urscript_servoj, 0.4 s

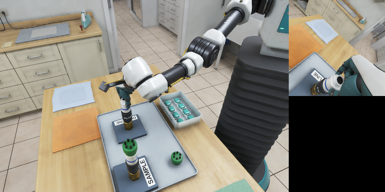R joints 61 15 34 -30 -105 100, 549 -488 174, -1 0 -100, -50 -87 1, 18, tips 14 24 124, 15 69 125, 7 45 62, -10 42 56, -22 42 51. Torso joints 428. Base. Camera 970 -123 656, -65 -42 -64, -51 86 -5
servoj([1.0650, 0.2641, 0.6008, -0.5197, -1.8387, 1.7465])
rq_move(206)
set_thumb([0.014, 0.024, 0.124])
set_index([0.015, 0.069, 0.125])
set_middle([0.007, 0.045, 0.062])
set_ring([-0.010, 0.042, 0.056])
set_little([-0.022, 0.042, 0.051])
set_torso([0.428])
set_base([0.000, 0.000, 0.0000])

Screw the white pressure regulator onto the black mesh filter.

servoj([0.9645, 0.2739, 0.7944, -0.5093, -1.8296, 1.5842])
rq_move(199)
set_thumb([0.014, 0.020, 0.124])
set_index([0.014, 0.072, 0.125])
set_ring([-0.010, 0.041, 0.056])
set_little([-0.021, 0.042, 0.051])
